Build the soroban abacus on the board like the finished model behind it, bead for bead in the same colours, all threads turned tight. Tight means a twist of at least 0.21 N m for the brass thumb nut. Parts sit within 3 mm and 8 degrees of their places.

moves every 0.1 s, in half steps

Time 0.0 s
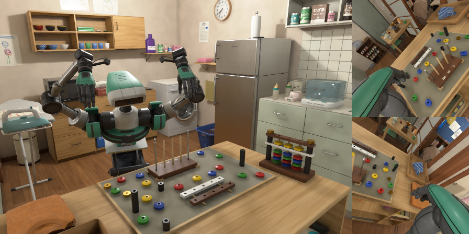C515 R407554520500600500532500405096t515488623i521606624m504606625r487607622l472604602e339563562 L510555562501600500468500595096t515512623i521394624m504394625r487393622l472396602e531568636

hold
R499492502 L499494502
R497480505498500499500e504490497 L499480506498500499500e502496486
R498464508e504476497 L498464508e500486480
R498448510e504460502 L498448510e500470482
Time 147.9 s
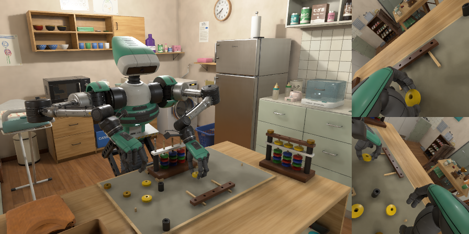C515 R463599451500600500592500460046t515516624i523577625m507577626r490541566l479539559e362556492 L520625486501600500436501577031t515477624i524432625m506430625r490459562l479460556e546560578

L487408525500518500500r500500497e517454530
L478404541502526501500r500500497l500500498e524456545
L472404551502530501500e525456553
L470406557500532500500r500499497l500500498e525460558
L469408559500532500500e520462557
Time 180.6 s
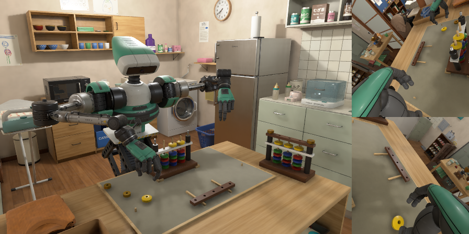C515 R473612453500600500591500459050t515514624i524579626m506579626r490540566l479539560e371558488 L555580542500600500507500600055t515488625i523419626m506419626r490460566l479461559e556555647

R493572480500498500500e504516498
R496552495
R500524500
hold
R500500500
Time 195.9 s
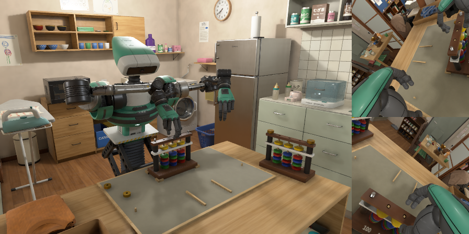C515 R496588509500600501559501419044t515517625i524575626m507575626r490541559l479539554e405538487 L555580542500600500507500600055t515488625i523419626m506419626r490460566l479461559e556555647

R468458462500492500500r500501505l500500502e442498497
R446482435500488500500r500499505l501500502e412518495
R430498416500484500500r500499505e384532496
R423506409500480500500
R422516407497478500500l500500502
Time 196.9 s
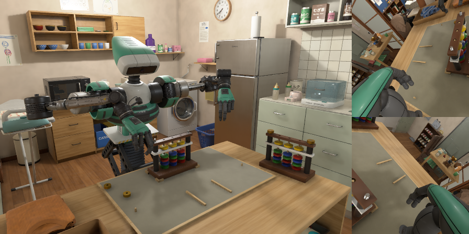C515 R467593475500600501581501441046t515516625i523577626m507577626r490540566l479539559e360555493 L555580542500600500507500600055t515488625i523419626m506419626r490460566l479461559e556555647

R441580432497478500500
R444580434497478500500
R455586447500480500500
R467586463500484500500
R483574483
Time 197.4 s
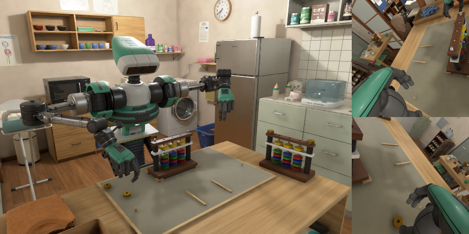C515 R453616459500600501591500458046t515516625i523577626m507577626r490540566l479539559e352561498 L555580542500600500507500600055t515488625i523419626m506419626r490460566l479461559e556555647

R495552494
R500526500498498499500
hold
hold
hold
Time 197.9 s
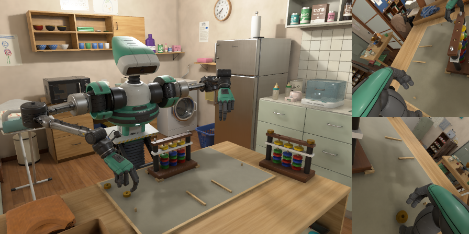C515 R452623458500600500592500460046t515516625i523577626m507577626r490540566l479539559e352562498 L555580542500600500507500600055t515488625i523419626m506419626r490460566l479461559e556555647

R502518501t500505500i500494500m500494500e506496495
R502534501
R502540501t500505500i500494500m500494500
R500530503t500505500i500494500m500494500
R500518503t500505500i500494500m500494500
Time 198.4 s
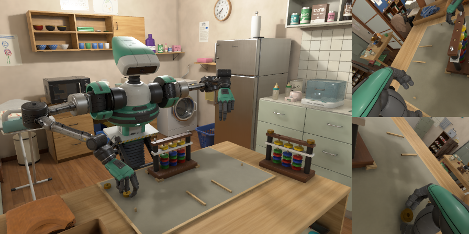C515 R453630458500600500592500460034t515522625i523570626m507570626r490540566l479539559e354563498 L555580542500600500507500600055t515488625i523419626m506419626r490460566l479461559e556555647

Rt500505500i500494500m500494500
Rt500505500i500494500m500494500
Rt500506500i500494500m500494500
Rt500502499i500494499m500499499
Rt500503499i500497499m500497499
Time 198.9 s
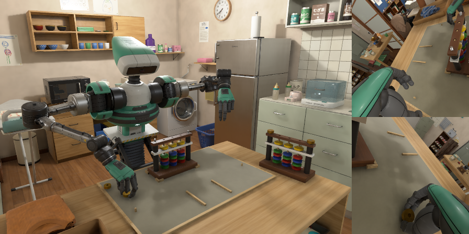C515 R453630458500600500592500460023t515525625i524562626m507564626r490540566l479539559e354563497 L555580542500600500507500600055t515488625i523419626m506419626r490460566l479461559e556555647

Rt500509498i500497499m500495498r500500499
Rt501514497i499495499m499493498r500500497l500500498
Rt501518496i499493498m499492497l501500497
R500498500m499492497r500500497
R500484500m500491497r500500497l501501497
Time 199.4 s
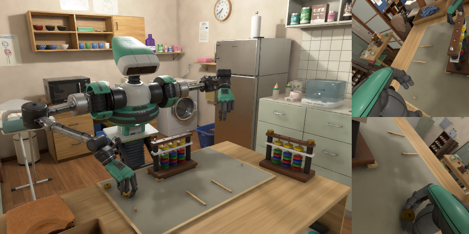C515 R452630458500600500592500460021t515527625i524561626m506564626r490540563l479539557e354563497 L555580542500600500507500600055t515488625i523419626m506419626r490460566l479461559e556555647

R503466502i499493498r500500497
R517442515500502500500t502514496i499494498m500492497r500500497l500500498
R531428533t501512497i499495498m500493497r500500497l500500498
R546420549500502500500t502513497l500500498
R553418556500502500500t501515496i499494498m499492497r500501497l500501498
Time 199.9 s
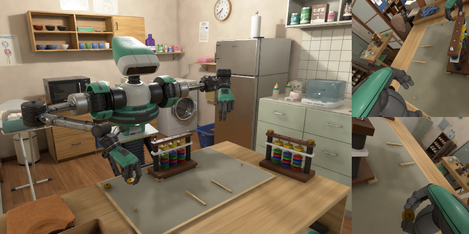C515 R458617463500600500591500459021t515526625i524561625m507564626r490540559l479540553e354561497 L555580542500600500507500600055t515488625i523419626m506419626r490460566l479461559e556555647

R556418559t502516496i499493498l500501498
R556418559500502500500t502517496m499491497e537470477
R556418559500504500500i498493498r499501499l500501499e545464476
R557418562e551460475
R558422563m500491496r499502499
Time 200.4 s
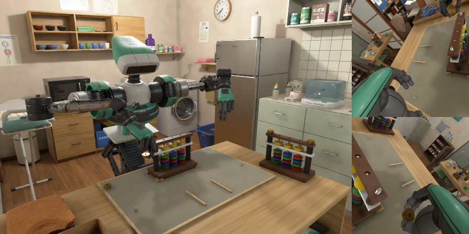C515 R472597478500600500590500457021t515527625i524561626m506564626r490541557l478541551e364553491 L555580542501600500507500600055t515488625i523419626m506419626r490460566l479461559e556555647

R560426564502502501500
R565432567500504500500
R568444573
R572458578501502498500e588458488
R575474580503502500500e594454494
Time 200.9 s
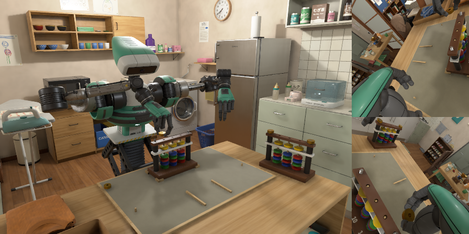C515 R486582493500600499589500455021t516527625i523561626m506563626r490543556l478541551e383543486 L555580542501600500507500600055t515488625i523419626m506419626r490460566l479461559e556555646

R576488583
R577492584500502500500t500516496
R577502584500504500500
R575500580e600474519
R566504569
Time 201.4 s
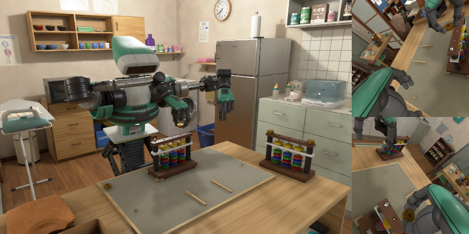C515 R507580516499600500588501452021t515527625i523561625m506563626r490543556l478541551e409535488 L555580542501600500507500600055t515488625i523419626m506419626r490460566l479461559e556555647

R550512554
R527520530
R508526513
R499520502
R497508500501500498500
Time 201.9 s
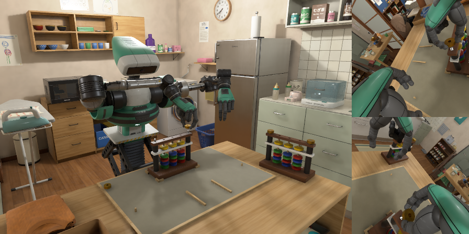C515 R514584523499600500588500452021t515527625i523561625m506563626r490543556l478541551e419535490 L555580542500600500507500600055t515488625i523419626m506419626r490460566l479461559e556555647

R500500500
hold
hold
R500502500
R502506501
R503508502
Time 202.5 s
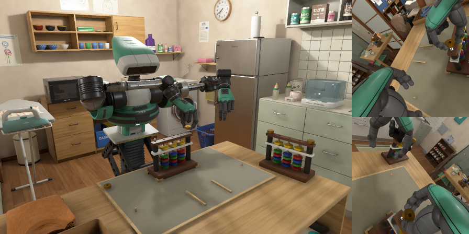C515 R514585523500600500588500452021t515527625i523561625m506563626r490543556l478541551e419536490 L555580542500600500507500600055t515488625i523419626m506419626r490460566l479461559e556555647

R502508501
R500510500
R499510502
R499510502
R500510500
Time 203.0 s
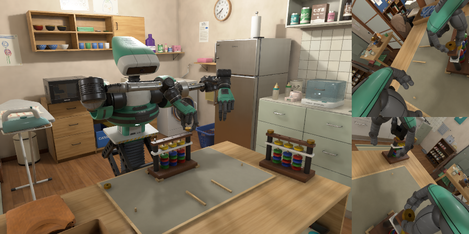C515 R514588524500600500588500452021t515527625i523561625m506563626r490543556l478541551e419537490 L555580542500600500507500600055t515488625i523419626m506419626r490460566l479461559e556555647

R500508500
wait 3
R500500500t501513497i499495499m500494498
Rt500504499i500498499m500498499
Rt500499500i500501500m500501500
Rt500499500i500501500m500501500
Rt500498500i500502500m500502500
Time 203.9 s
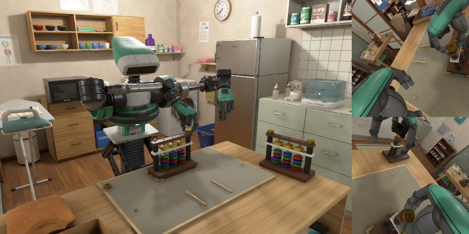C515 R514589523500600500588500452024t514524625i523562626m506565626r490543556l478541551e419538490 L555580542500600500507500600055t515488625i523419626m506419626r490460566l479461559e556555647

R500498500t500498500i500503500m500502500
R500484500t500495500i500507500m500506500r500499501l500499501
R498468499t501492500i500513500m500510500r501497503l500499504e495480506
R488446493i500512500m500511500r500498506l500499503
R473436485r500499504l501499506
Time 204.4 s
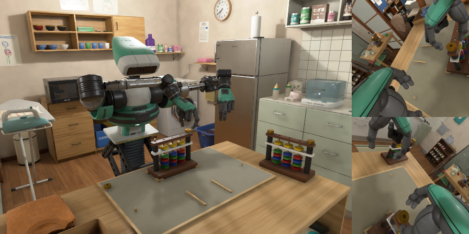C515 R514584523500600500588500452042t515517625i524574626m506574626r490540559l478540554e418535491 L556580542500600500507500600055t515488625i523419626m506419626r490460566l479461559e556555647

R447450468r500500503l501499504
R421476452500498500500t500500499r500500502l501499504
R404494442i500501500r500500502e388520480
R402498440499498502500r500500502e381522487
R402498440499498502500m500499499r500500502l500500501e382524498
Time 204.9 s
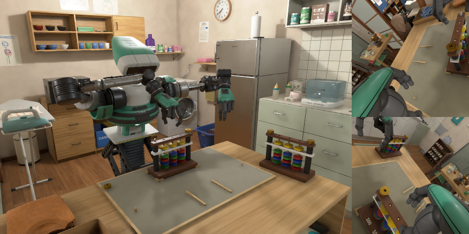C515 R493577510501600500588499453047t515516624i524577626m506578626r490540564l479539559e395537487 L555580542500600500507500600055t515488625i523419626m506419626r490460566l479461559e556555647

R401504442r500500502
R403510443499498502500r500500502
R404520442499496502500
R405530443
R409540445
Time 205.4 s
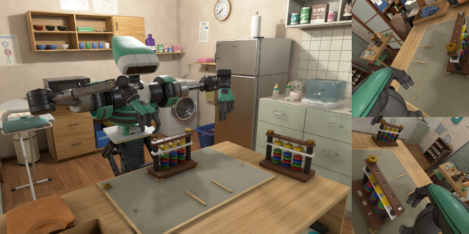C515 R469582496500600500590500456046t515516624i524577626m506577625r490540566l479539559e366548491 L555580542500600500507500600055t515488625i523419626m506419626r490460566l479461559e556555647

R414552449499498502500
R418558450499496502500
R420564451
R420564451500498500500
R420566454500498500500
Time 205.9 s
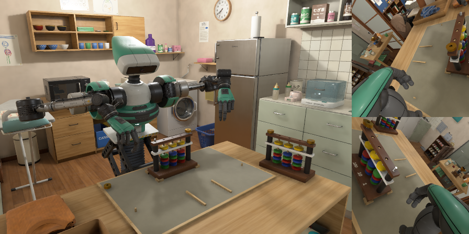C515 R450595485500600500591500458046t515516624i524577626m506577625r490540566l479539559e345559506 L555580542500600500507500600055t515488625i523419626m506419626r490460566l479461559e556555647

R420564454e447528565
R421566452499498502500e455526561
R424570454499498502500e465524554 Le501496498
R442574465
R459574478500498500500 L500498500500500500500
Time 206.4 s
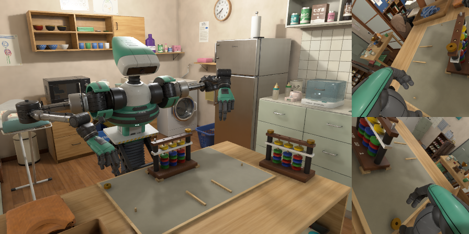C515 R431615473500600500591500459046t515516624i524577626m506577625r490540566l479539559e334565520 L555580542500600500507500600055t515488625i523419626m506419626r490460566l479461559e556555647

R480566490
R494546495
R501526498
hold
hold
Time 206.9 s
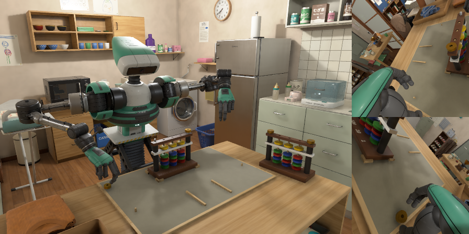C515 R430623472500600500591500460046t515516624i524577626m506577625r490540566l479539559e334564521 L556580542500600500507500600055t515488625i523419626m506419626r490460566l479461559e556555647

hold
R500516503t500505500i500495500m500495500 L496498499t500495500i500505500m500506500
R502534504 L491500496
R502540504i500494500 L485500494500502500500i500505500
R500530500t500503500i500494500m500496500 L482500491500504500500t500500499i500501500m500501500
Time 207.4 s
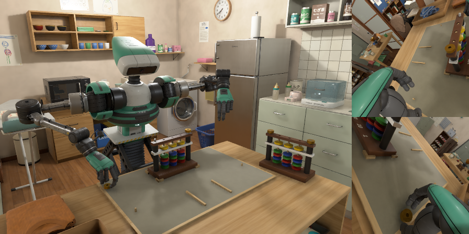C515 R430629473500600500591500460036t515521624i524572626m506572625r490540566l479539559e334564520 L553580541500600500508500600045t515484625i523424626m506424626r490460566l479461559e556555646

R499518502t500503500i500494500m500496500 L477498491500504500500t500495499i500503499m500503499
Rt500503500i500494500m500496500 L473498490500506500500t500498500i500502500m500501500
Rt500503500i500494500m500496500 L468498486500506500500t500497500i500502500m500502500
Rt500504500i500494500m500496500 L465500484500508500500t500493499i500504500m500504499r500500498l500499498
Ri500494499m500495500 L463500483500508500500t500499500i501500500m501500500r499500500l501500500
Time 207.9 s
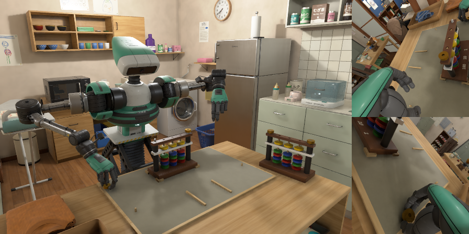C515 R430631473500600500591500460026t515524624i524564626m506567625r490540566l479539559e334564520 L547580538500600500513500599039t515480624i523426625m506427625r490460566l479461559e557554643

Rt500504500i500494499m500495500 L460500483500510500500t500501500i500499500m500499500r500500501
Rt500501500i500498500m501500500 L460498483500510500500i500498500r500500501l500500501
Rt500506499i499497499m500499499r500500499l500500499 L460498483500510500500m500499500
Rt501512497i499495498m500497498r500500497l501500497 L460498483500510500500
R500498500t501515496i499493497m499494497 L460500483499510502500
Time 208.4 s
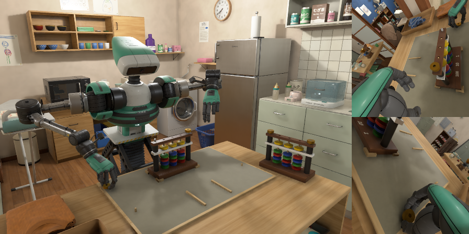C515 R430631473500600500591500460022t515526624i524561625m507565625r490540564l479539558e334564520 L536580533501600500522500598040t515481624i524426625m506426625r490460566l478461559e558552637

R500484500500498500500r500500497 L460500483499510502500
R503462500t502514497i499493498m499493498r500500497l501500497 L462498484500510500500
R514434505500492500500 L462498484500512500500
R525416513500488500500r500500497 L460498483500512500500
R545408523500482500500r500501497l500500498 L460500483500510500500
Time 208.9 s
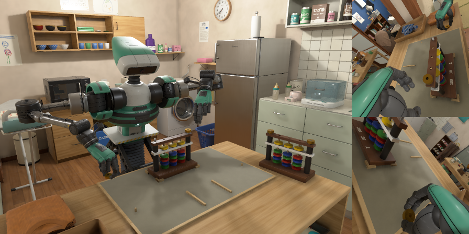C515 R432619474500600500593500464021t515527624i524561625m506564625r490540560l479539555e334564520 L527579530500600500530500595040t515481624i524426625m506426625r490460566l478461559e559551631

R562410531500478500500 L462500484500508500500
R571414535502476501500 L463500486500508500500
R573414536500474500500r500501498l500501498 L465498484499508502500
R573414536500474500500 L466498485499508502500e499486477
R573414536501474498500 L469500487500506500500e500490480
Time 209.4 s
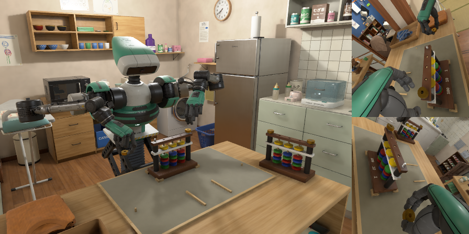C515 R450595483500600500599500486021t515527624i524561625m506564625r490541557l479540552e344560506 L517579525500600500538500593040t515481624i524426625m506426625r490460566l478461559e560549624

R577418537501474498500r499501499l500501499e567462440 L476502489500506500500e500490480
R580428539500474500500e574458443 L479506492e500498483
R588442542500476500500e582452446 L486508492500504500500e502498491
R590460546500478500500r500502499l500501500e584460453 L490516497e502504494
R579482541501484498500e573472465 L496518499
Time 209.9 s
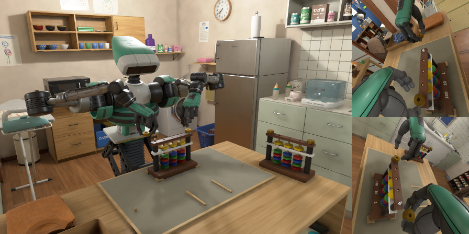C515 R471581494499600500600501507021t515527624i524561625m506564625r490543556l478541551e363550492 L513582524500600500541500591040t515481624i524426625m506426625r490460566l478461559e559548620

R562500531501488498500 L498516499
R534518518 L498510499
R512526507 L497508500
R500520503 L499504502
hold
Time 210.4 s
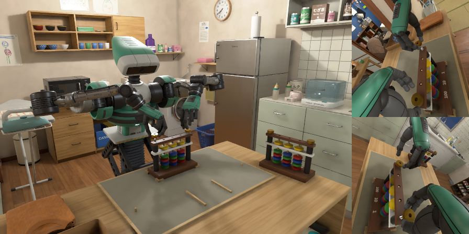C515 R478585497500600500599500510021t515527624i524561625m506564625r490543556l478542551e371549489 L513584523500600500541500591040t515481624i524426625m506426625r490460566l478461559e560549620

R500502500500498500500
R500500500
hold
hold
R499500502
R499504504
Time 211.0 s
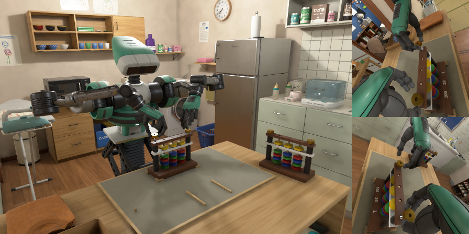C515 R478585497500600500599500511021t515527624i524561625m506564625r490543556l478542551e371549489 L513584523500600500541500591040t515481624i524426625m506426625r490460566l478461559e560549620

R500508507
R501510506
R500510503
R500510500
R500510500
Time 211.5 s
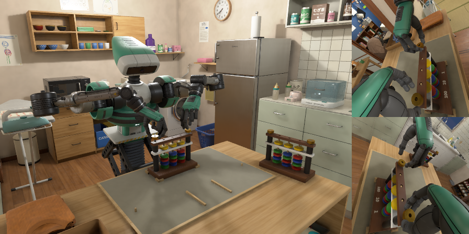C515 R478587498500600500599500511021t515527624i524561625m506564625r490543556l478542551e371550489 L513584523500600500541500591040t515481624i524426625m506426625r490460566l478461559e560549620

R500508500
R499508502
hold
hold
hold
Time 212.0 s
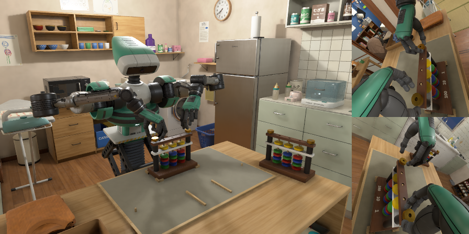C515 R478589498500600500599500511021t515527624i524561625m506564625r490543556l478542551e370550489 L513584523500600500541500591040t515481624i524426625m506426625r490460566l478461559e560549620

R497498498t502515496i498492498m500493497 L499514502t500496500i500504500m500504500
R496498495t502516495i498491497m500492497 L500526503499502502500t500495500i500505500m500505500
R496498495500502500500 L502528501m500505500
R498500496500504500500i498490497 L502518501500504500500t500496500i500505500m500505500
R497500498498504499500 L500510500501504498500t500497500i500505500m500505500
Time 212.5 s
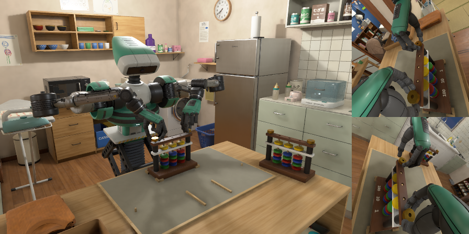C515 R477589497500600500599500511020t516528624i524561626m506564625r490543556l478542551e370551489 L513589524500600500542500591030t515476624i524431625m506431625r490460566l478461559e560551621

R497498498498506499500 L498504499500506500500t500497500i500505500m500505500
R497498498500510500500 L498500499500508500500t500496500i500501500m500499500
R500500497500518500500 L500500500500518500500t500496500i500499500m500499500
R498500499500548500500 L499500502500548500500t500497499i500503499m500503499
R498500499502582501500e505474504 L500500500500582500500t500492498i499507499m500508498r500500498l501500498
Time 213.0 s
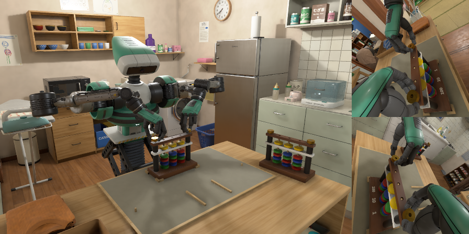C515 R477589497501600500599499487020t515528624i524561626m506565625r490543556l478542551e369550489 L513589524500600500562500578024t516472624i524433626m506433625r490460566l478461559e560553620

R498502499502604501500 L498500499500604500500t501486496i499511497m500511496r500500497
R498502499500612503500 L500500500500612500500t500487496m500508497l501500497e490514418
R497502500499618502500 L499500502500618500500t501486496m499508497r500500497
R496502499499622502500 L499500502500620500500r500500497l501500498
R496502499500622500500e615454493 L500500500499620502500t501487496l500500498e467504396
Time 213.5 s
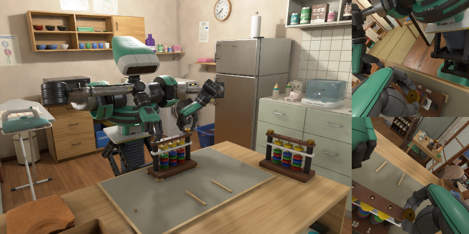C515 R478589497501600500554500416020t516528624i524562626m506565625r490543556l478542551e383540487 L513590524500600500600500503022t516471624i524435625m506435625r490460562l479461556e557557600

R497502500502618501500 L500500500500616500500r500500497l500500498
R497502500500586503500 L500500500498586499500t501486496l500500498
R496502502500544503500 L499498502498542499500r500499497l500499498
L500498503t500486496l500499498
L500498503501500498500r500499498l500499498
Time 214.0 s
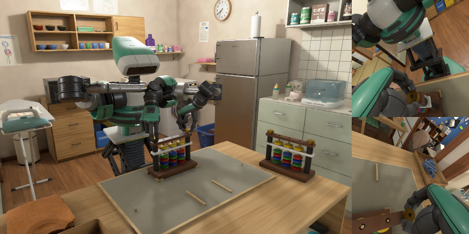C515 R478589497501600500497500400020t516528624i524561626m506564625r490543556l478542551e400535487 L513590524499600499584500447022t515471624i524435625m505436625r490459558l479460553e551557586

hold
R498502503 Lr499499499l500499499
R498502503500498503500t500510498i499493498m500494498 Lt501491498i499506499m500505499r500499499
R495498504500496503500t500502500i500498500m500499500 L502498501500496500500t500498500i500501500m500501500r500500501l500500501
R495496504502492501500t500499500i500501500m500501500 L502498501500492500500t500501500i500499500m500499500r500501501l500501501
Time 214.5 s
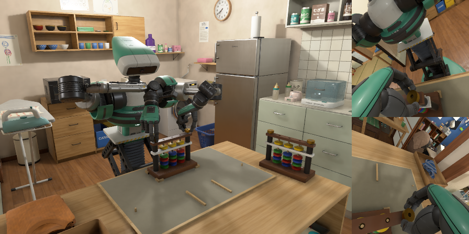C515 R477589497500600499499499400022t517527624i524563626m506565625r490543556l478542551e400535488 L513589523500600500585501447023t515472624i524434626m505434626r490459557l478459552e551557586

R495498504502486501500t500499500i500501500m500502500 L502498501498484499500t500502500i500499500
R498500503500468500500t499498499i499501499m500502499e468500499 L502498501498468499500i500498499m500499499e514494525
R499500502500432500500t499497499i499501499m500502499 L500498500500432500500t500502500i500498500m500498500
R498498503500400500500t499494500i499506499m500505500r500499502l500499501 L499498502500400500500t500504500i500496500m500496500
R498498503500382500500t499496501i499508499m500506500r500496504l500500503e385548505 L498500503500382500500t500503500m500497500e536496603
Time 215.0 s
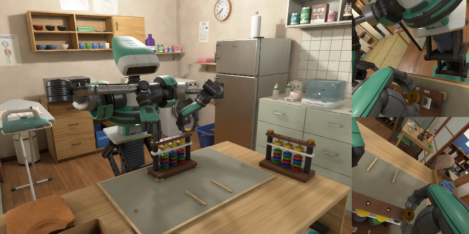C515 R477589497499600500548501412032t516522624i524568626m506570625r490543557l478541551e388538487 L513590523501600500600499497031t515476624i524430625m506431625r490460558l478460552e556557595

R499498502498380499500t499499501i500508499m500503500r500499505l500499503 L499498502500380500500m500497500r500500501l501500501
R498498499498382499500i500503499m500501500r500499503l501498506 L499498502499382502500t500501500r500500502l501501504
R498500499500386497500t500501500i500499500r500500506 L499500502499386502500r500499505e511482590
R500500497500388497500l500500503 L499500502499388502500m501499500r500500504l500500502
R501498498500390497500r500499504l500500502 L500498500500390500500t500501501r500500504l500500502
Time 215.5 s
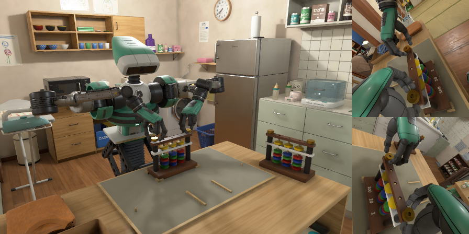C515 R477589497499600499600501492035t515522624i523572625m506572625r490540564l478540558e370549489 L513589524500600500558500582034t515477624i524429625m506428625r490459562l478460556e560553618

R501500498501390498500r500500502e516520489 L498500499500390500500l500500502
R501500498501390498500 L498500499498390499500r500500502e495466506
R500500497501388498500l501500501 L500500500498386499500r500500502l500500502
R501500498501382498500 L498496499500382500500
R500502500500380500500 L498498499500378500500e483454418
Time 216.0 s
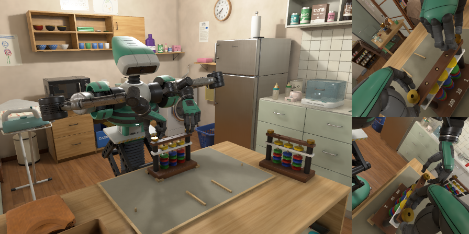C515 R477589497500600500563500578035t515522624i523572625m506572625r490540566l479539559e380553485 L513589524500600500466500594035t515478625i524429625m506428625r490460565l478461559e559545617

R503502500500378500500 L500500497500378500500r500500501l501500501
R501500498498378499500e610498492 L501498498501378498500e459452390
R500502500500380500500 L497500500503380500500e446450388
R500500500499408502500 L499498502501408498500e451452422
R499500502499452502500 L499498502501452498500
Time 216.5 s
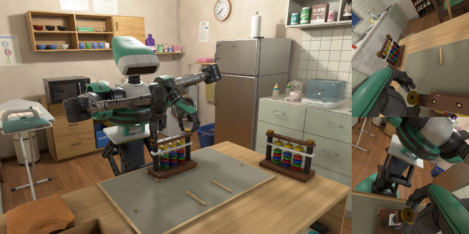C515 R477589497500600501476499597035t515522624i523572625m506572625r490540566l479540559e405553483 L514589523500600499405500530035t515478625i524429625m507428625r490460566l479461560e549534594

hold
R499498502 L498500503503498500500
hold
hold
hold
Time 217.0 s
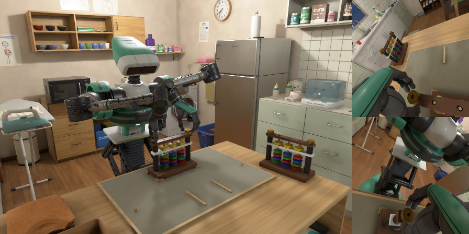C515 R477589497500600500475500597035t515522624i523572625m506572625r490540566l479540559e407553484 L513590524500600500404500528035t515478625i524429625m507428625r490460566l479461560e548532592

Lt500498500i500501500m500501500
R498500499500502500500t500504500i501496500m500496500 L497500498500502500500t500493500i500506500m500505500
R498498496500506500500 L496500495500506500500
R498498496500508500500t500504500i500496500m500496500 L496500495500508500500t500494500i500506500m500505500
R501498498498508499500t500504500i500496500m500496500 L498500499500508500500t500499500i499506500m500505500
R502500501500512500500t500504500i500496500m500496500 L500500500500512500500i500506500m500501500
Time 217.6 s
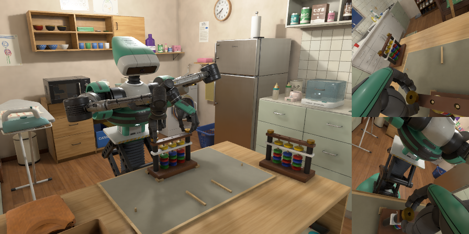C515 R477589496500600500479500598026t515526624i524567625m506568625r490540566l479540559e405553483 L513590523500600500405500532024t514473625i524435626m506433626r490460566l479461560e548533592

R500500500500524500500i500496500m500495500 L500500500500524500500t501495498i499502499m500502499
R499500502500558500500t500502500i499499500m500499500 L499500502499556502500t501487497i499504498m500504498r500500498l500500498e526512552
R499500502500592500500t501509498i499497499m500497499r500500498l500500499 L500500503499592502500t502481494i499506497m500507497r500500497
R499500502500614500500t502515496i499494498m500494497r500500497l500500497e396496506 L502498504500614500500t501486496i499506498m500506498l501500497e545540608
R499500502500618500500t503517495i499492498m500493497 L503498502498620499500t501485496r500500497
